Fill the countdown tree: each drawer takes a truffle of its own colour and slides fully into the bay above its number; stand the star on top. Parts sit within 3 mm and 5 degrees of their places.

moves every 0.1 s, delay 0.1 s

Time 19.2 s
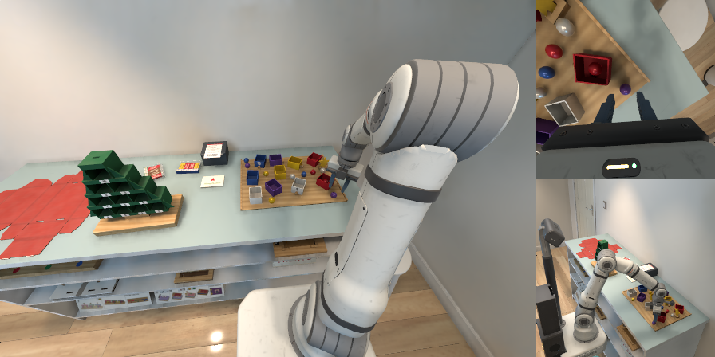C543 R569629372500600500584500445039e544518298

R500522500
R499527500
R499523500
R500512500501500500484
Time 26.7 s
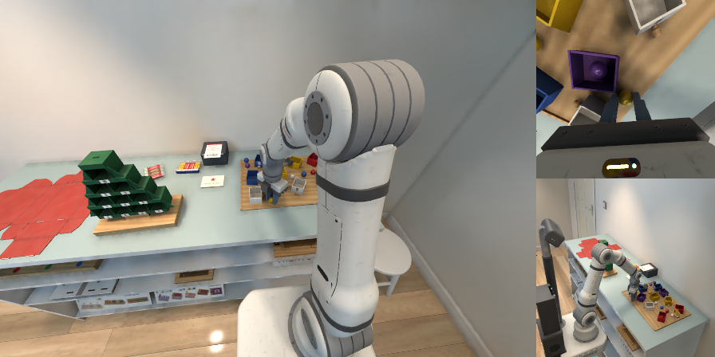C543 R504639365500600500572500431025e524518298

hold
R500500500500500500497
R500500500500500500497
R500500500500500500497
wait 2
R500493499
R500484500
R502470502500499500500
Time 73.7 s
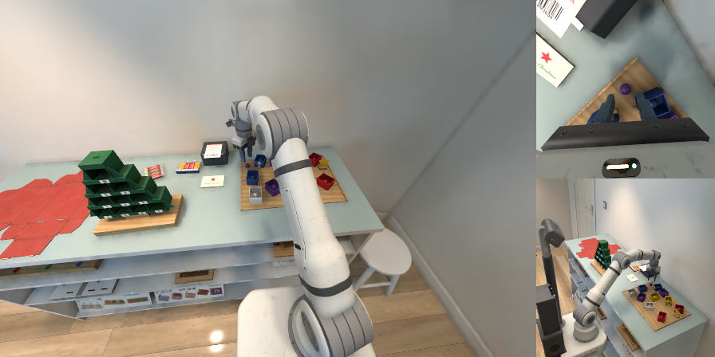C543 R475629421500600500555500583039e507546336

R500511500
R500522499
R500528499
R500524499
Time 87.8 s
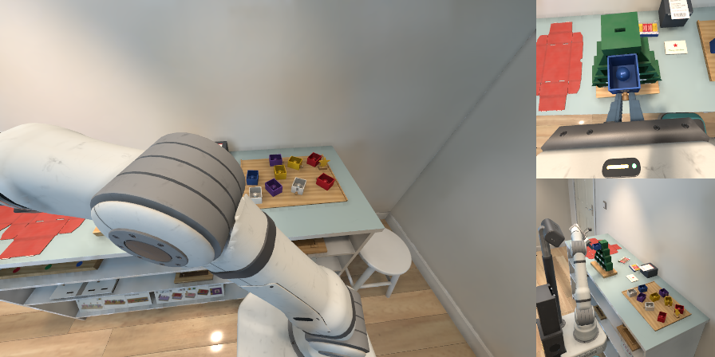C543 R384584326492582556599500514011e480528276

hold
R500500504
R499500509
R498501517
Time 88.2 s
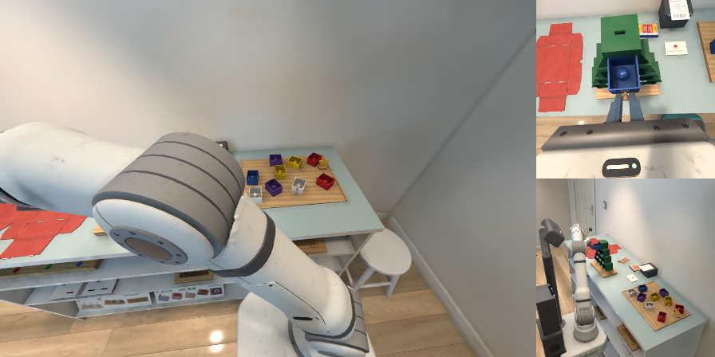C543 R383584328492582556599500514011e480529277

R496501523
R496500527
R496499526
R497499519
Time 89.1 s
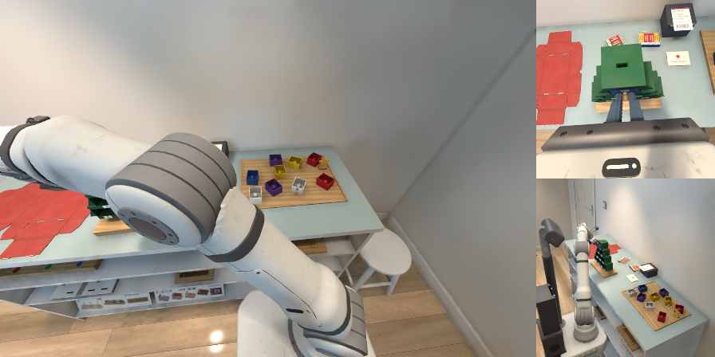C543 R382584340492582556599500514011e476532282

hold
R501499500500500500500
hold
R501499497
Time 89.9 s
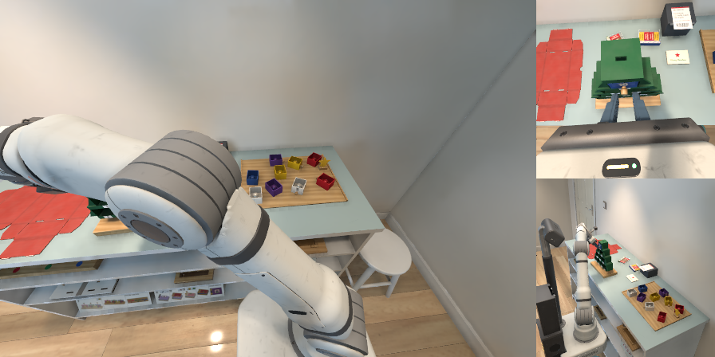C543 R385583336490582556599500517024e481528280

R547504509498485499500
R558508523497481499500
R563510531497480499500
R563511534497480499500
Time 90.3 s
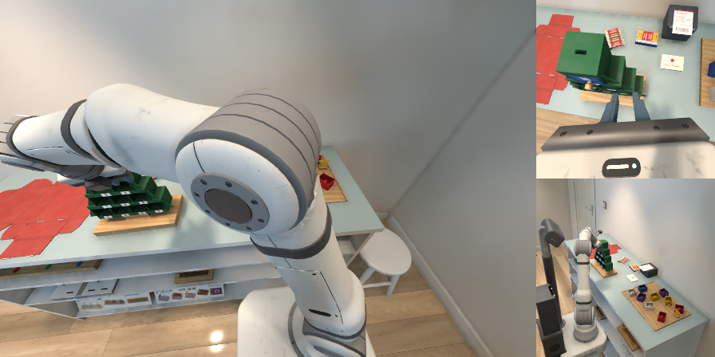C543 R406586343478584549592500540024e503518279

R563513535497479498500
R562512536497478498500
R561512537497478498500
R561512537498477498500
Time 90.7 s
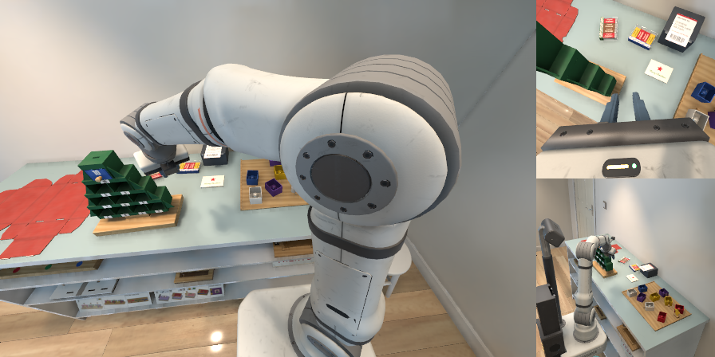C543 R431591357467587538576501565024e519514278

R561512537498476497500
R561512537499475497500
R560512537499474497500
R561512536499474497500
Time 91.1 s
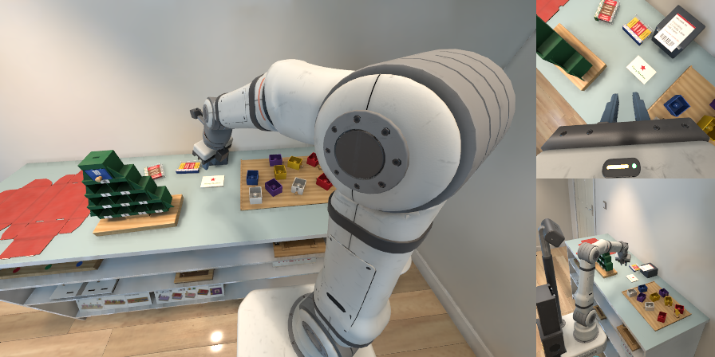C543 R456596372460589523551501586024e524514282

R561512537499473497500
R561513537500473497500
R561513537500473496500
R561512537500474496500
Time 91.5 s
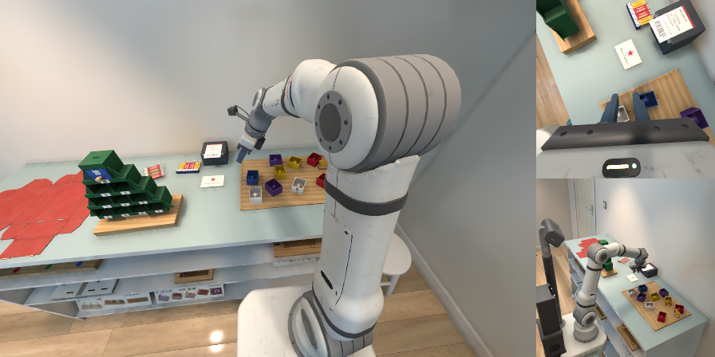C543 R481601387458590507517500599024e526517296

R561512537500475496500
R562513538501477496500
R562513537501478496500
R562513537501480496500
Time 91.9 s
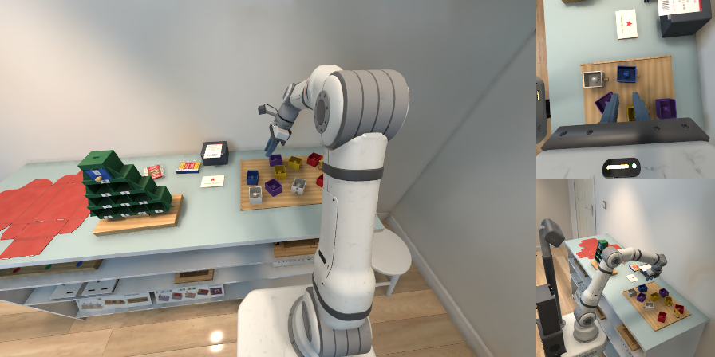C543 R506606401461592494484500599024e532525315

R562513537501482496500
R562513537501483497500
R561513537501485497500
R561514538502486496500
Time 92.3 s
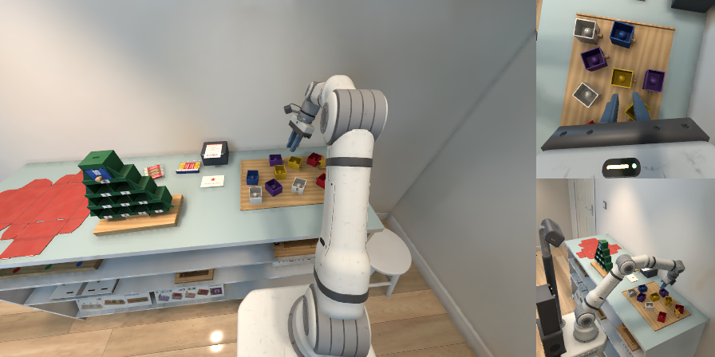C543 R531611416467593486461500592024e541538333

R561514538502487496500
R560514536502487497500
R556516534502488497500
R546517528502490497500
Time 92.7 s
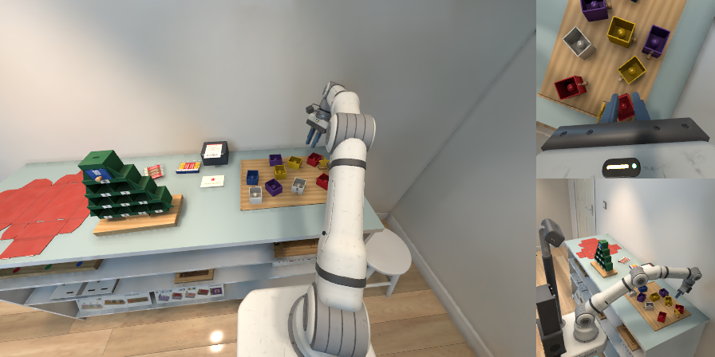C543 R555616430474595483446500584024e551558349

R531517520501493498500
R517515511501496499500
R507510505
R502504501
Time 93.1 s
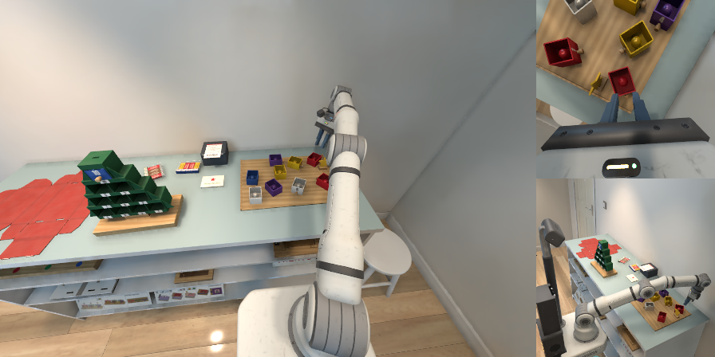C543 R564622435476596482440500580024e556572355

hold
hold
hold
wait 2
R502500504
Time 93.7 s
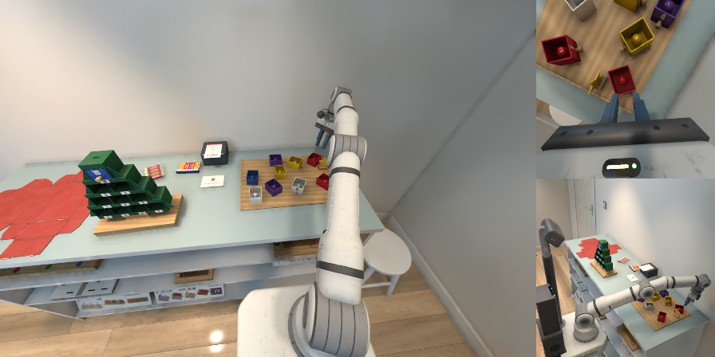C543 R564623435477596483440500580024e556572355

R505501506
R507508508
R506515507
R504527505
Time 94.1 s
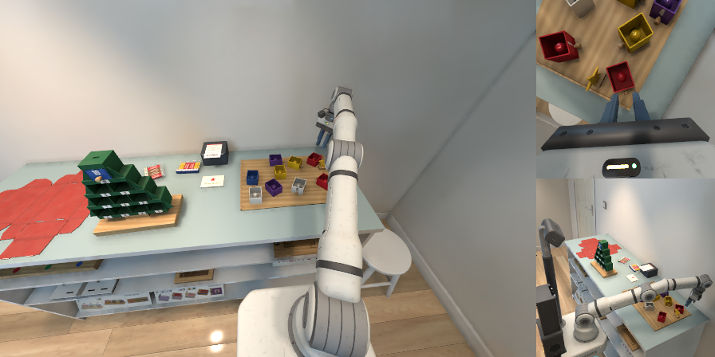C543 R566624438477596483440500580024e557584360

R502536502
R500534498
R499528498
R499517497
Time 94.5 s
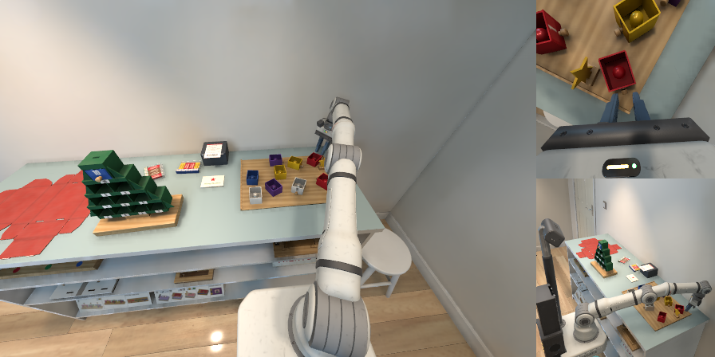C543 R567637438476596482440500580024e557581359

R501507494
R503500492
R504499492
R502500495
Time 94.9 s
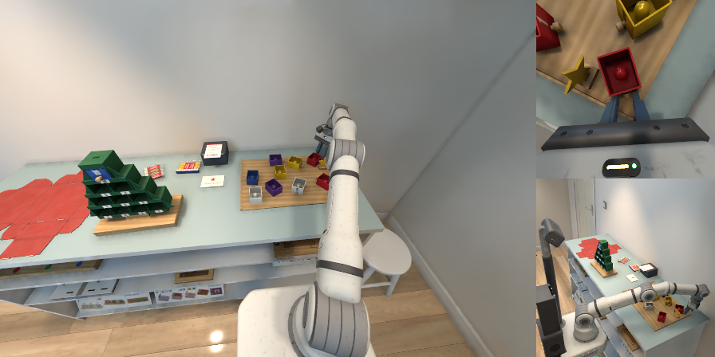C543 R567641436477596483440500580025e558575356

hold
hold
R500500500500500500476
hold
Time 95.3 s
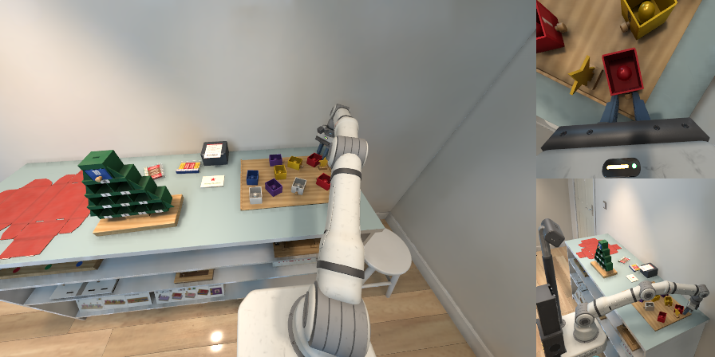C543 R568641435477596483440500580024e558574356

hold
hold
hold
hold
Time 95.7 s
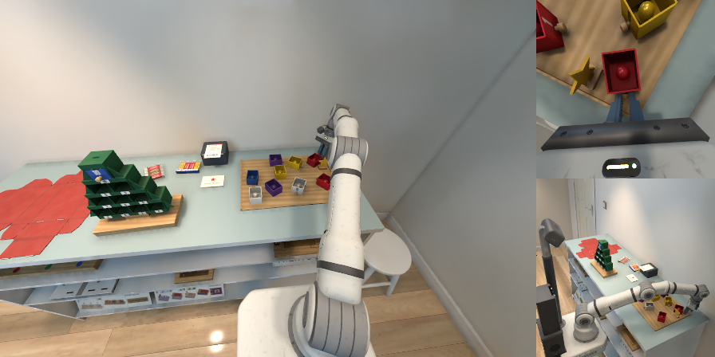C543 R568641435477596483440500580011e558574356

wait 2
R500495500
R499488500
R496478497500502500500
R490471492500504500500
R477468482500508500500
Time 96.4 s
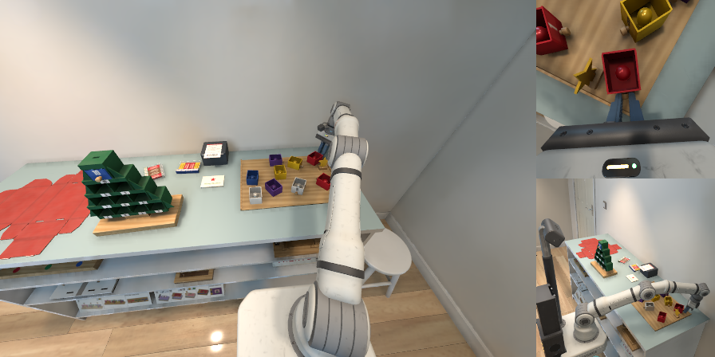C543 R567635434476596483441500581011e556569354

R464471472499512500500
R452477463499516500500
R446483458500518500500
R443487456500519500500
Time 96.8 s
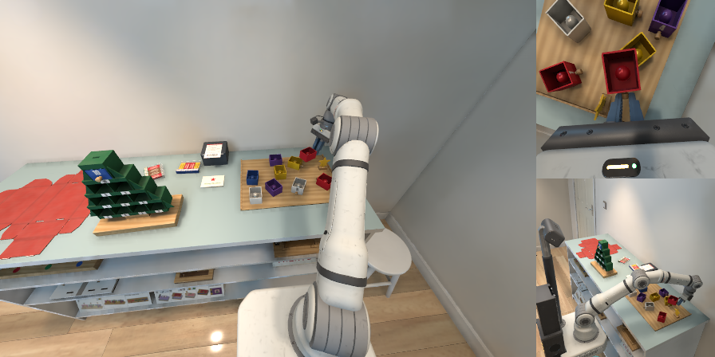C543 R551625423474596487457500590011e547545339

R442490455499520500500
R442494454499521500500
R443496453499521500500
R444496452499522501500
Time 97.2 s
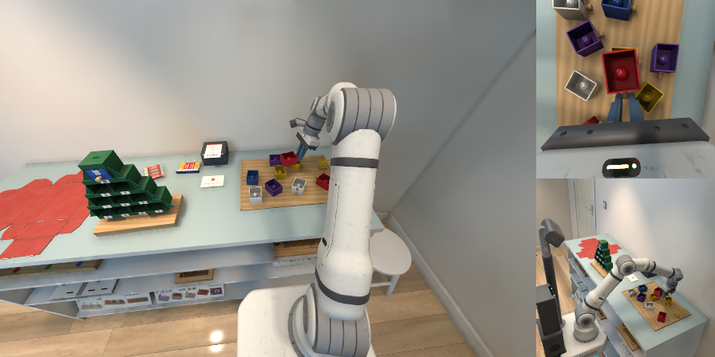C543 R528621405472596495484500599011e537528319

R445498453499523501500
R445500452500524500500
R446501451500525500500
R447502450499526500500
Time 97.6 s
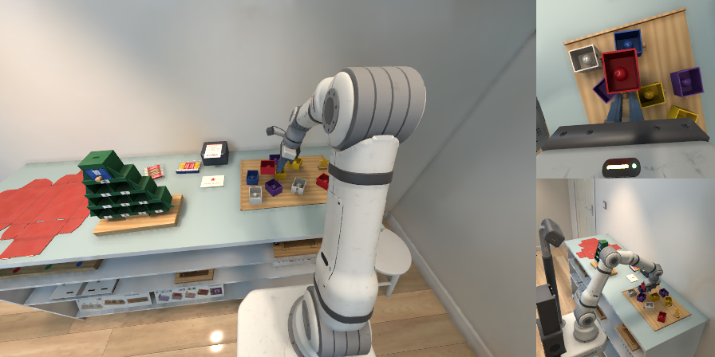C543 R506621386472596505516500599011e529518300

R449504450499527501500
R448505450499527500500
R448505450500527500500
R447505452500527500500
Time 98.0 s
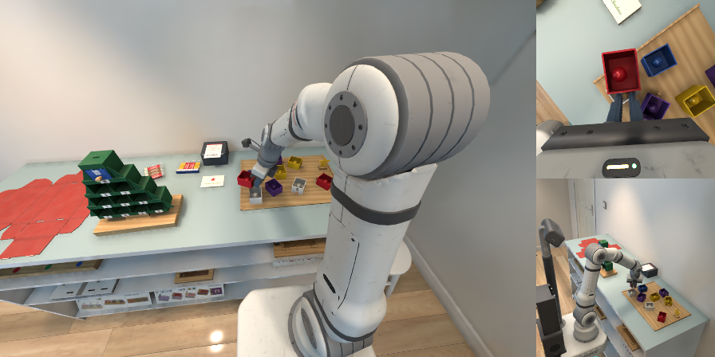C543 R485622367476596515551500586011e526514283

R446504454499526501500
R444503455499524501500
R442502457500522500500
R440502458500521500500
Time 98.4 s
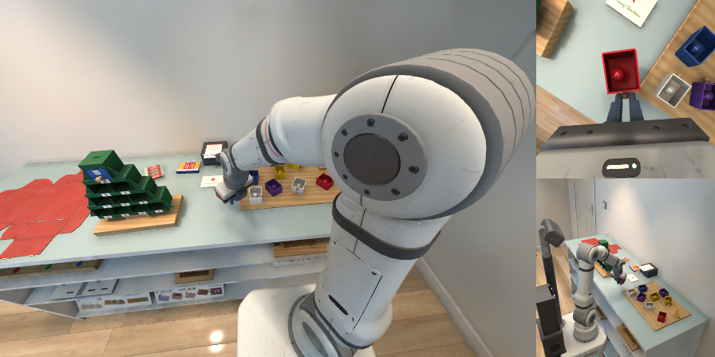C543 R463624348482596523578500563011e523514277

R438501460499520500500
R437501462499518501500
R435500464500517501500
R435500467500516500500
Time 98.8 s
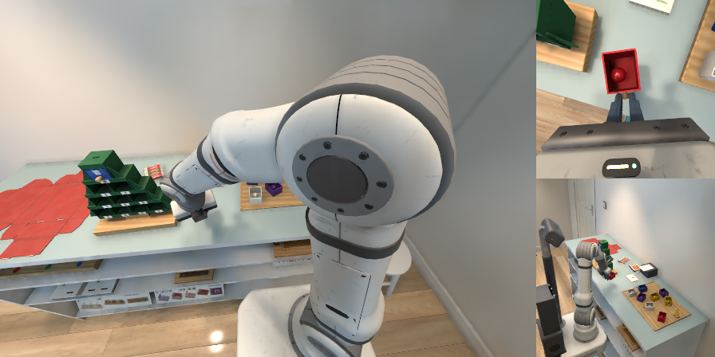C543 R438625332488596527592500540011e510516278

R435499470500516500500
R441500478500514500500
R449500486500512501500
R463501500500508501500
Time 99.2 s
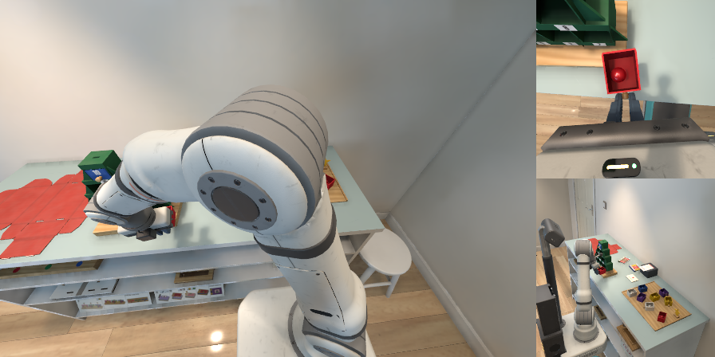C543 R414624321494596529598500520011e492522279

R476502510500505500500
R488502515
R494501513500501500500
R498500508
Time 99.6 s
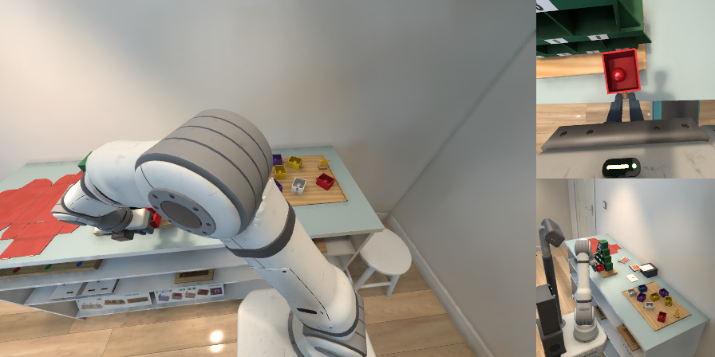C543 R405625324496596529599500514011e486526282

hold
hold
hold
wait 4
R501499501501501500500
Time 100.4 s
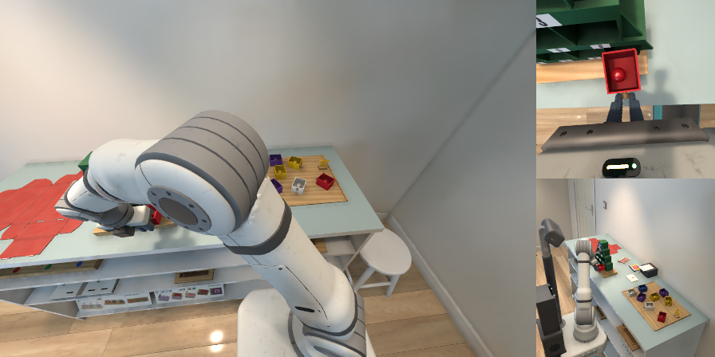C543 R404625326496596529599500514011e485526282

R502499501501502501500
R502500501501503501500
R501500502
R500500504
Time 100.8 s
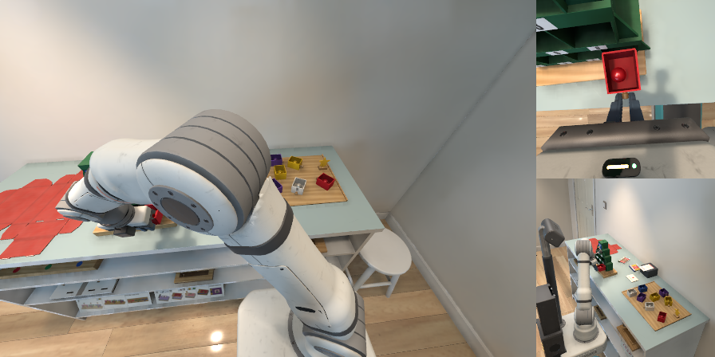C543 R405625326496595530599501511011e486526282

R500499506
R500499505
hold
hold
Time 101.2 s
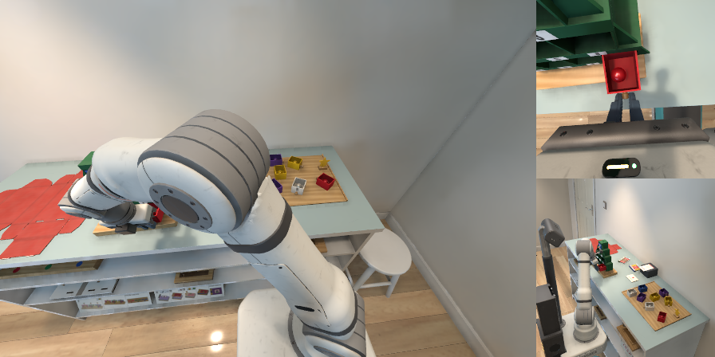C543 R405625328496595530599501511011e486526283

R500500503
R499501508
R497501517
R496501523
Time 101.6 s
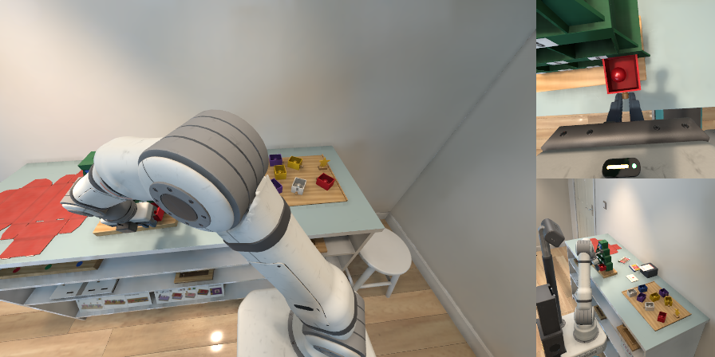C543 R404625331496595530599501511011e485527284

R496500524
R498500520
R499499511
R500500504501500500510
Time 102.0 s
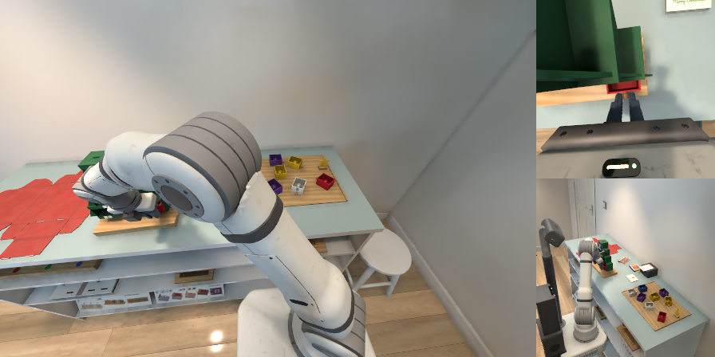C543 R403625339496595530599501511011e483529288

R499500501501501500508
hold
hold
hold
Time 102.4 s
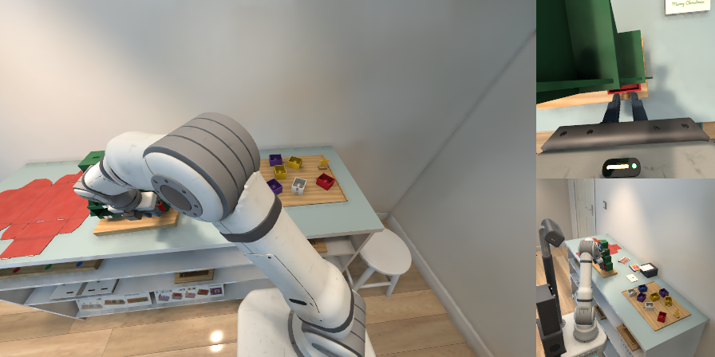C543 R403626339496595531600501510019e483529288

R501499500504500500500
R501499501508500500500
R500499505515500501500
R499500510520500502500
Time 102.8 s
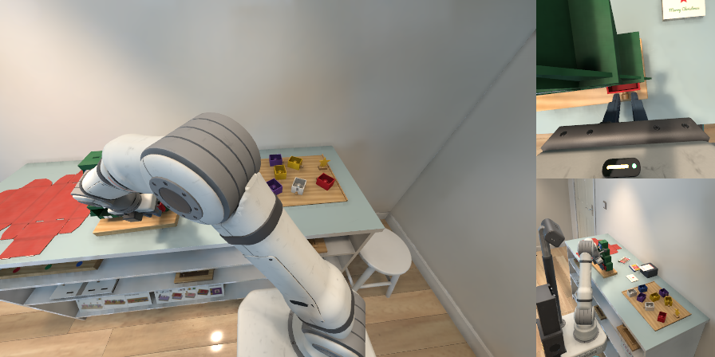C543 R403625340496591541600500510019e483528286

R498499511517500502500
R498499508511500502500
R499499505
hold
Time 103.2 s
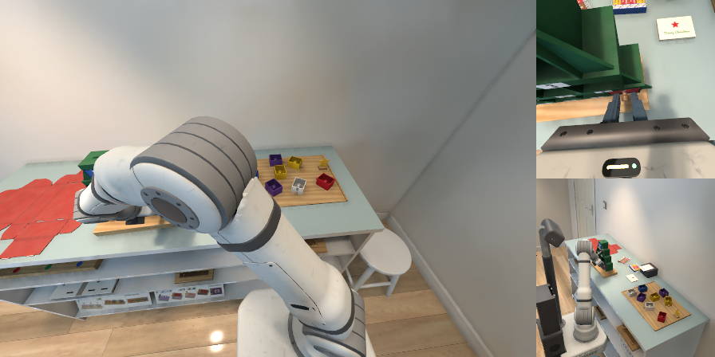C543 R403625343494583555599500510019e482528284

hold
hold
R501498496
R503496490500499500505
R508493485500493500500
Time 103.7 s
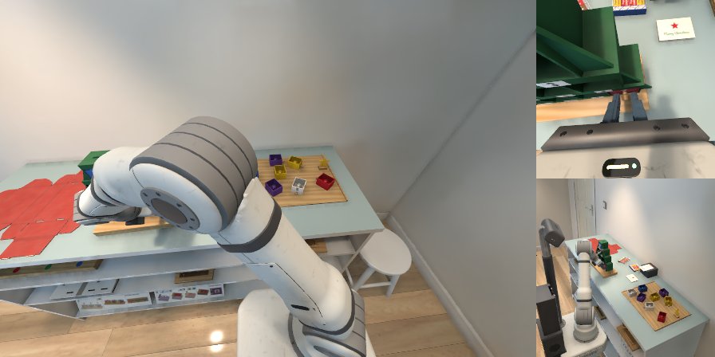C543 R403624342494583555599501510019e483528283

R515490486500486500500
R525488500499474499500
R531488513499466499500
R528491519498467499500
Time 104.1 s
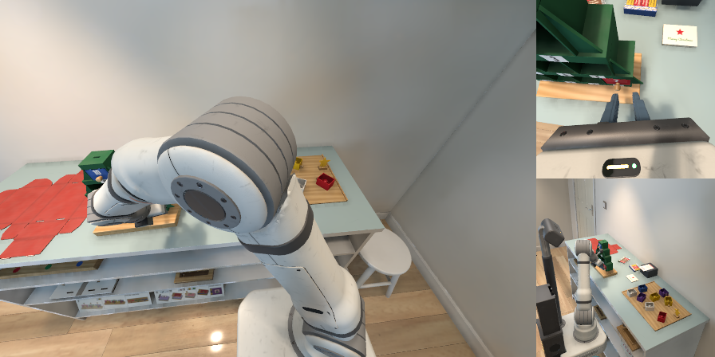C543 R412620341477583550591500541024e497520281

R522493517499474499500
R516495515499478499500
R517495515499480500500
R517495515499480500500
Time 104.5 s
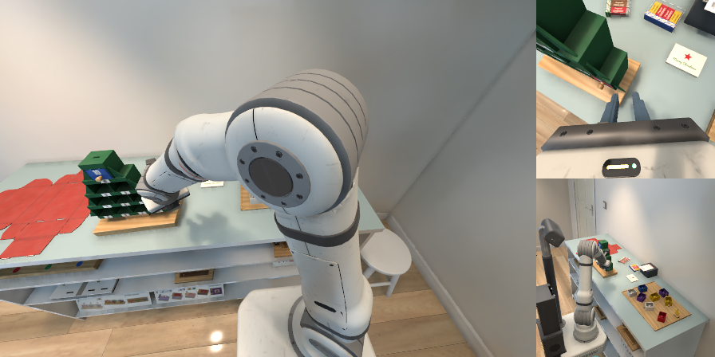C543 R420618347463584539573501568024e508517283

R515496515500480500500
R515496515500480499500
R515496515500481500500
R516496515500481500500
